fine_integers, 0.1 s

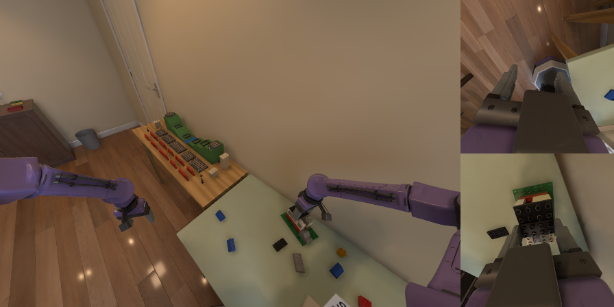R 454 -379 99, 1 -1 -100, 30 -95 1, 63. L 474 324 142, 0 0 -100, 9 -100 0, 73. Base. Camera 134 -9 769, 75 -8 -65, -11 -99 0
45376,-37884,9921,30987,4772,104,6310,47410,32448,14158,-31376,-1473,-27,7348,0,0,0

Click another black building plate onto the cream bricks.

45388,-37886,8897,30994,4775,82,5298,47448,32440,14124,-31373,-1474,-23,7348,3,0,4
